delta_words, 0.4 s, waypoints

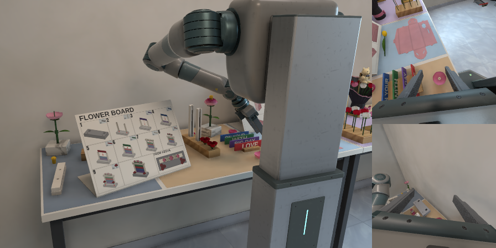R 202 101 1624, -91 35 21, 31 25 92, 128. L 347 468 1333, 59 79 14, 24 0 -97, 73. Base. Camera 585, 0 31 95, 100 -1 0

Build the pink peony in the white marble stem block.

R left 1 tipaway 0 L left 8 down 42 near 14 cw 4 B500500500
